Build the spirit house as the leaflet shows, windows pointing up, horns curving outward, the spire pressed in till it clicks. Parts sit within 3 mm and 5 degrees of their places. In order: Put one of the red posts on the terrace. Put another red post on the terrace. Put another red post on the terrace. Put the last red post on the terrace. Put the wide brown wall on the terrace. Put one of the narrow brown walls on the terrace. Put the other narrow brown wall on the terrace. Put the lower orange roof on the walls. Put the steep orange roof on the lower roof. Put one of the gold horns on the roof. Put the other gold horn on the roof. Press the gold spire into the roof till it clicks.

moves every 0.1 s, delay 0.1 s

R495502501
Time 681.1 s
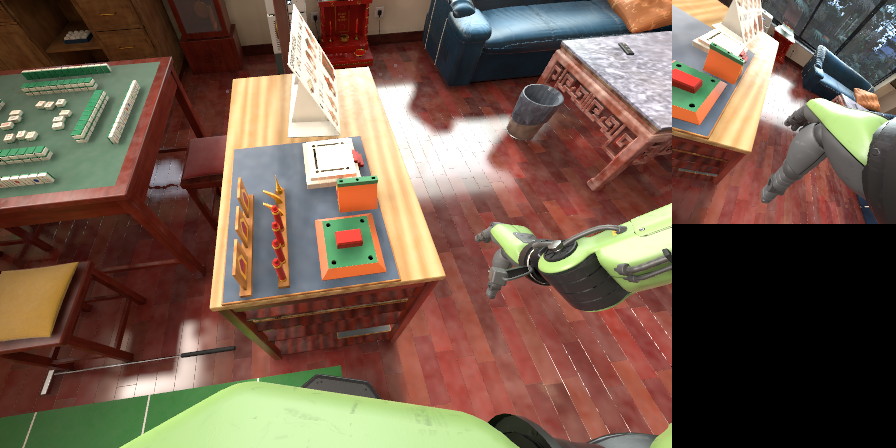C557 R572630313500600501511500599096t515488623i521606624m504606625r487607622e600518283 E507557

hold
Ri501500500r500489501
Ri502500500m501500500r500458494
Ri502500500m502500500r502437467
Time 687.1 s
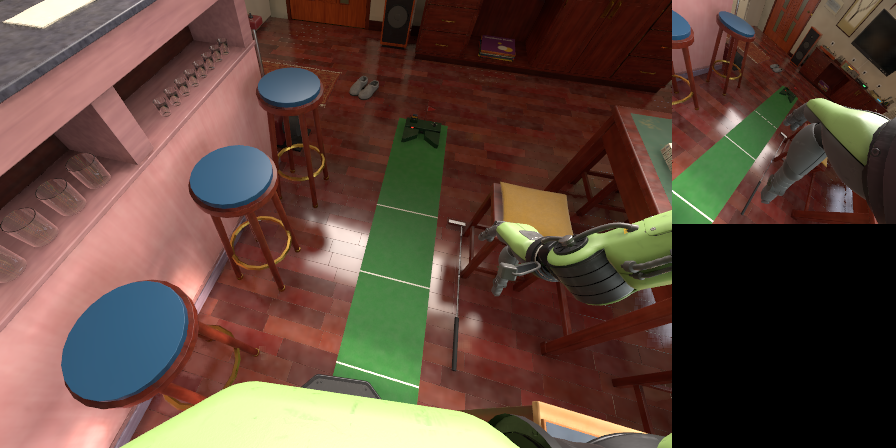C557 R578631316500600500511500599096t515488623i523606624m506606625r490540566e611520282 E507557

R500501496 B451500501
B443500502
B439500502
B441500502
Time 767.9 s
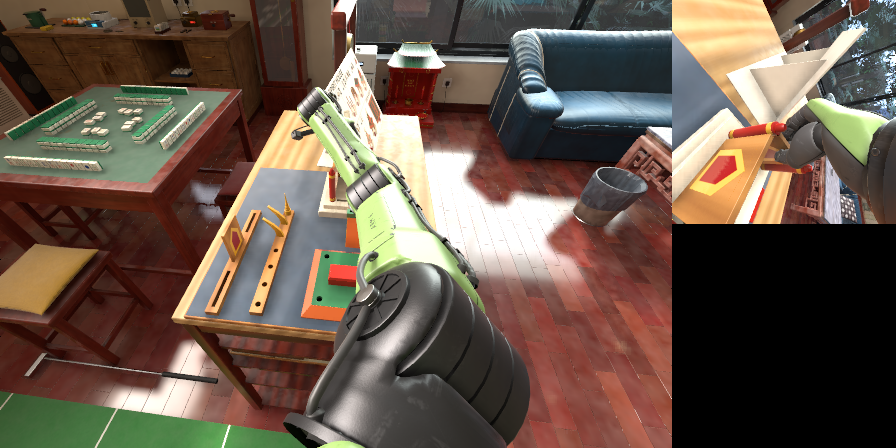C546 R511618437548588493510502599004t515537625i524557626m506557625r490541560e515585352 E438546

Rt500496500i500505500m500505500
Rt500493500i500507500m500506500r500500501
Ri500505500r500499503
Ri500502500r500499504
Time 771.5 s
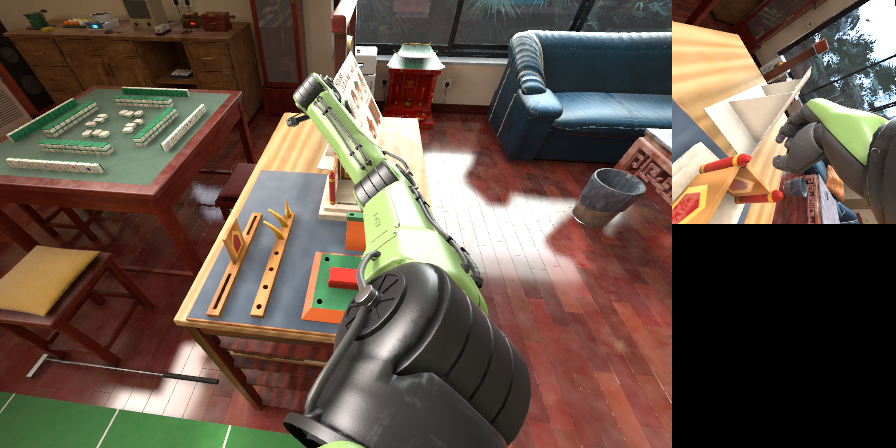C546 R503600446542587526495474596020t515529625i524564626m506564625r490540566e521584352 E438546

R455462517526481504500
R451462509525479505500
R448465499523478505500
R447468489520476505500
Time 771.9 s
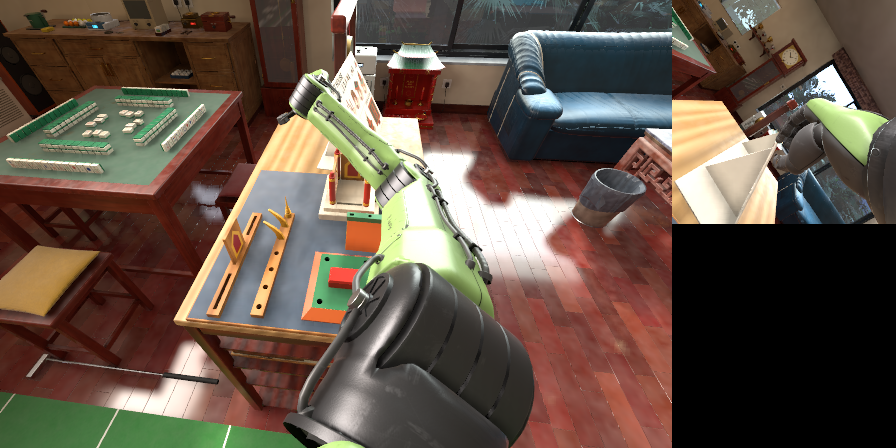C546 R488584450525574562474443578020t515529625i524564626m506564625r490540566e528583351 E438546

R447472480517475504500
R447476474513474503500
R445483468509474502500
R445489465506474501500
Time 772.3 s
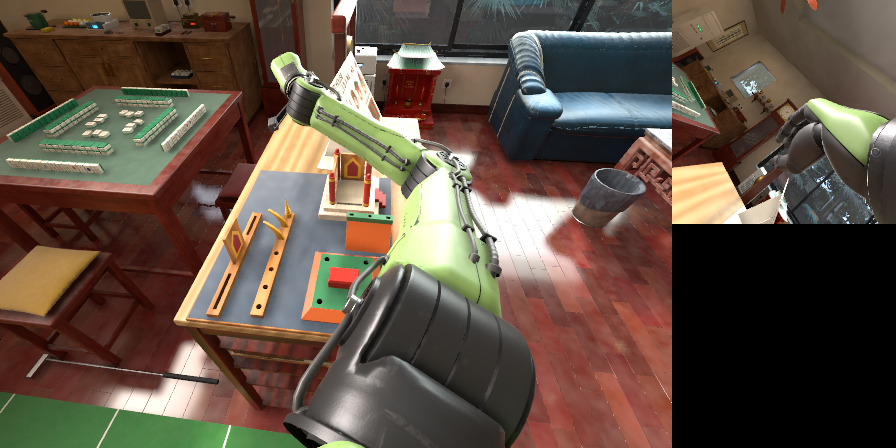C546 R464569437490557582451426546020t515529625i524564626m506564625r490540566e540576350 E438546

R448494463504475499500
R450500459502476498500
R453508456499477497500
R456515454497477495500
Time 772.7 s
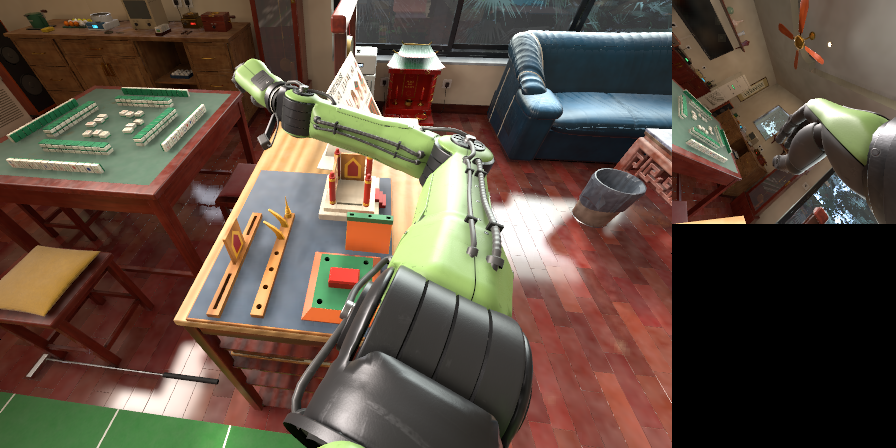C546 R446569417462554575437425523020t515529625i524564626m506564625r490540566e546567350 E438546

R460521453495478493500
R465527452493480491500
R470533453491482489500
R475538454490484487500
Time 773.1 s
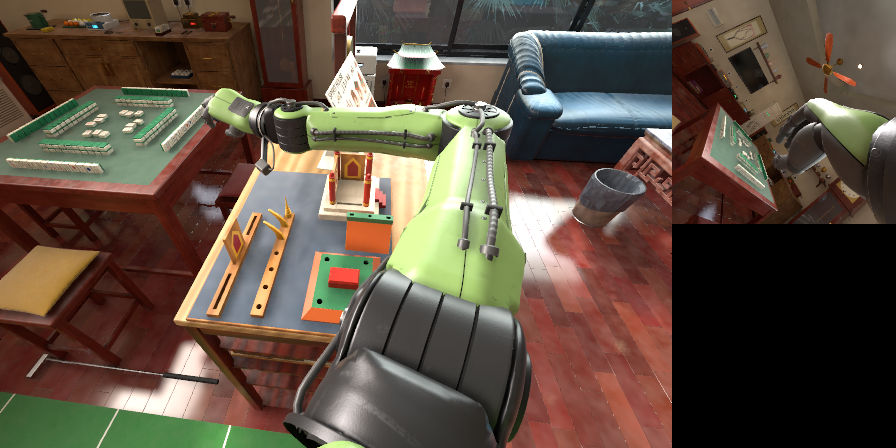C546 R437578396450564559425434509020t515529625i524564626m506564625r490540566e547557351 E438546

R480543457489486485500
R484548460488488483500
R489553465487492480500
R494556470488495477500
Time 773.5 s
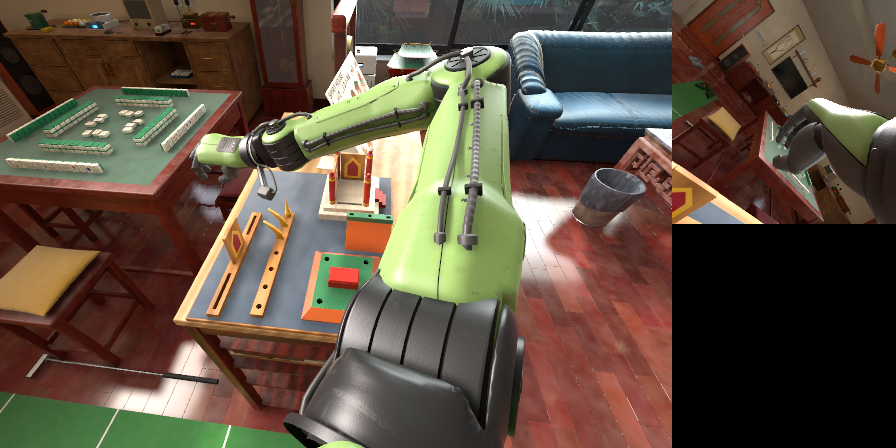C546 R435598374461585535409458503020t515529625i524564626m506564625r490540566e537535352 E438546

R496556479490499476500
R495554488493502477500
R493546496496503482500
R491537500498503487500
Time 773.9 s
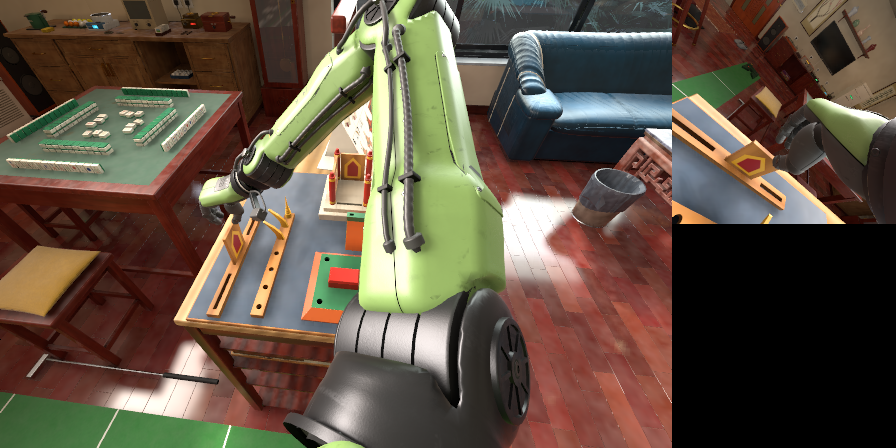C546 R438617367489596526401487506020t515529625i524564626m506564625r490540566e518523352 E438546

R492529501499503491500
R493523501500502494500
R493515501
hold
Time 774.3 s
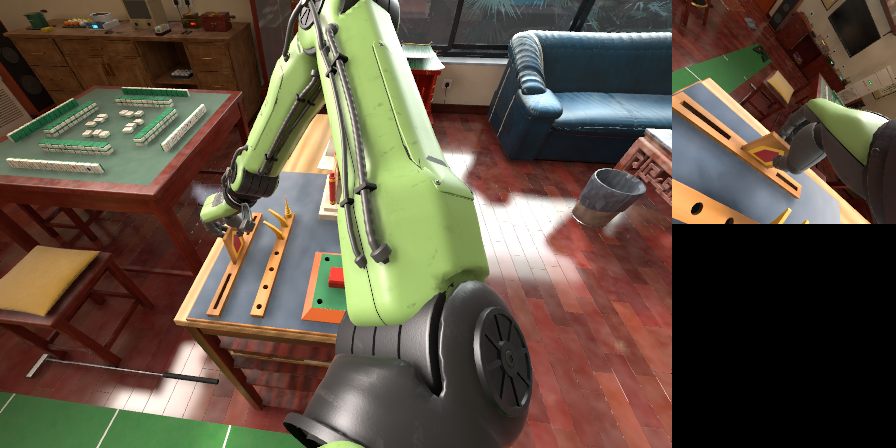C546 R438626367502597525400499510020t515529625i524564626m506564625r490540566e500520350 E438546

R494508502
hold
hold
R494507501
hold
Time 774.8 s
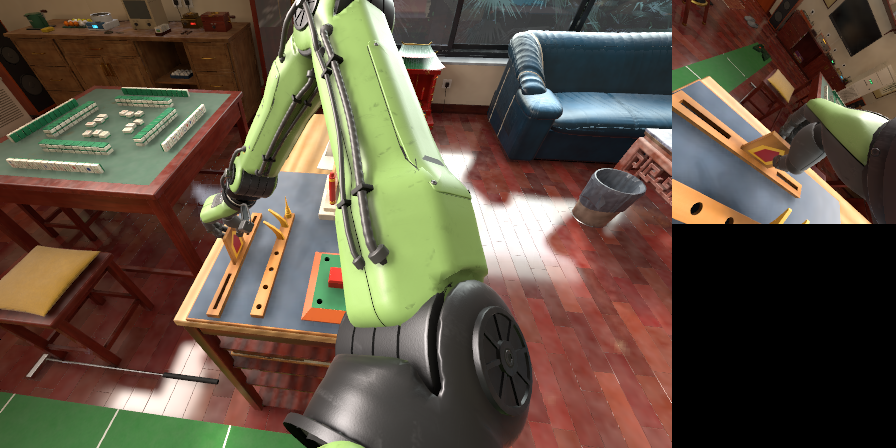C546 R438626367502597525400499510020t515529625i524564626m506564625r490540566e499520349 E438546

hold
Rt500506500i500494500m500496500
R494508501i500493500m500495500
Rt500506500i499493500m500495500
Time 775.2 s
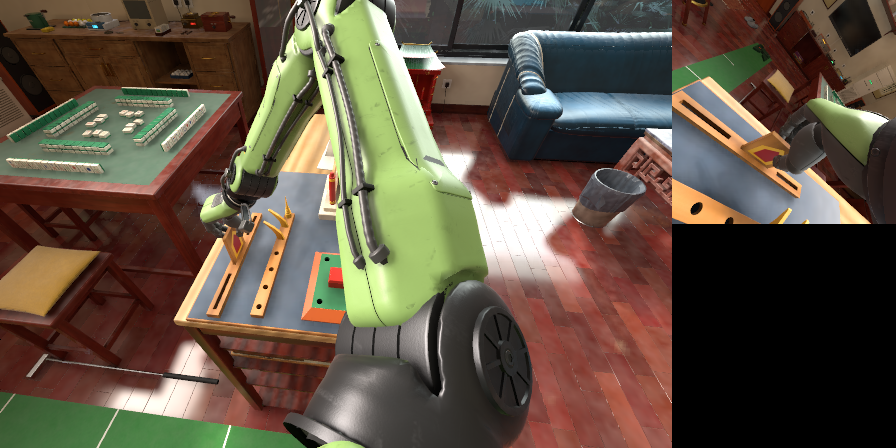C546 R438626367502597525400499510018t515530625i524563626m506564625r490540566e499520349 E438546

Rt500506500i499493500m500495500
Rt500506500i500493500m500495500
Rt500502500i500497499m500495500
Rt500501499i500498499m500494500
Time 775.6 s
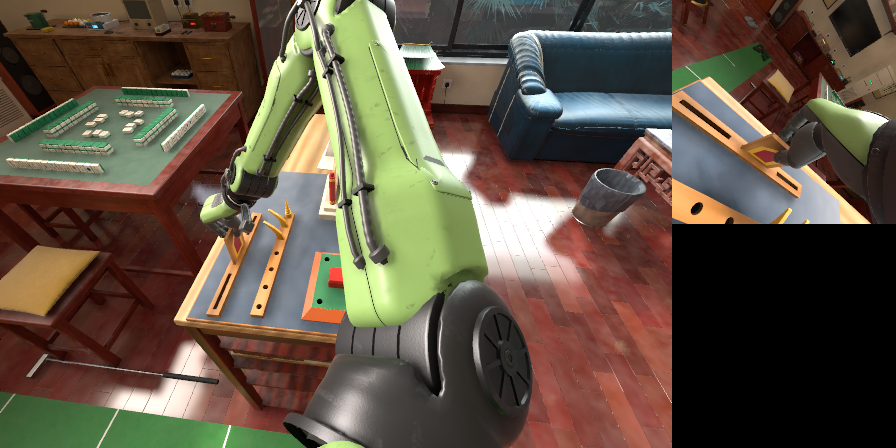C546 R438626367502597525400499510005t515537625i524556627m506557626r490540566e499520349 E438546

Rt500508498i499493498m500499499
Rt501511497m500500498r500500498
Rr500500497
hold
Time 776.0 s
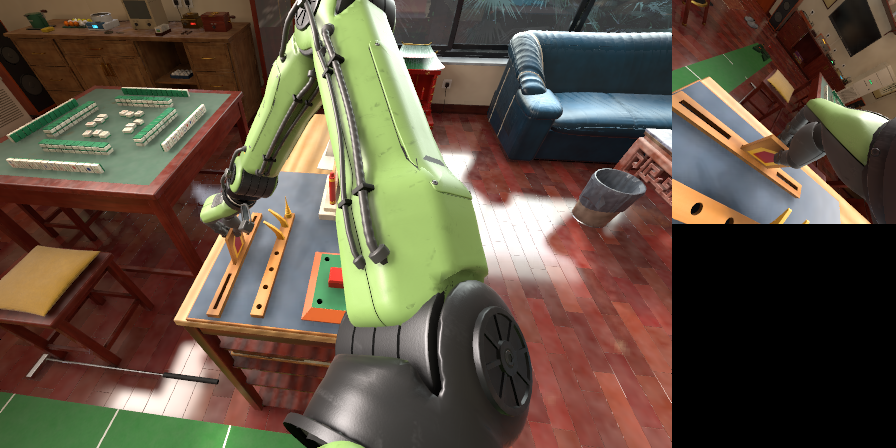C546 R438626367502597525400499510003t515536626i525553627m506555625r490540565e499520349 E438546

Rm500499500r500500497
hold
hold
R494504501i498494498r500501499e507498502
R494497501e507491502
